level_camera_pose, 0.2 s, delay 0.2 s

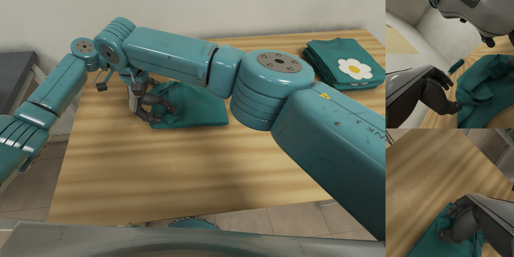R -83 421 296, 68 73 2, -73 68 -3, 44, tips 15 17 124, 21 77 125, 4 77 125. L -99 423 445, 55 83 10, -82 56 -14, 44, tips 15 -17 124, 21 -76 126, 4 -76 125. Base. Camera 1279, 0 86 51, 100 0 0
R479605324568573502427568497044t500500500i500500500m500500500 L475606361555583510418556486044t500500500i500500500m500500500 B500500500

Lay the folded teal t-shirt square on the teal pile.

R476602323559580502420559496047t500499500i500501500m500501500 L472603361548587509414549485046t500501500i500499500m500499500
